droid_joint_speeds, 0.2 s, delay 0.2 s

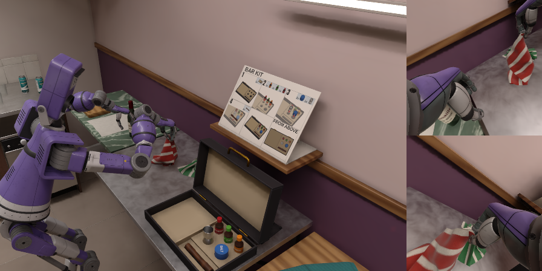R joints 93 21 -49 98 22 -100 55, 629 -92 188, 17 -4 -98, 97 -19 18, 0, tips 14 36 125, 19 50 125, 4 50 126, -12 47 122. L joints 83 67 -46 121 65 -67 44, 518 212 160, 7 -21 -98, -98 15 -10, 46, tips 15 -16 125, 21 -77 125, 4 -77 125, -13 -78 122. Torso joints 411. Base. Camera -170 -1491 1077, 51 71 -48, 81 -59 0

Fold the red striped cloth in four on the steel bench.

[0.48, -0.11, -0.08, -0.13, -0.10, -0.09, 0.02, 1.00, 0.000, 0.000, 0.000, 0.000, 0.000, 0.000, 0.000, 0.000, 0.000, 0.000, 0.000, 0.000, -0.11, -0.18, 0.05, 0.27, -0.57, -0.17, 1.04, 0.52, 0.000, 0.000, 0.000, 0.000, 0.000, 0.000, 0.000, 0.000, 0.000, 0.000, 0.000, 0.000, -0.001, 0.000, 0.000, 0.00]
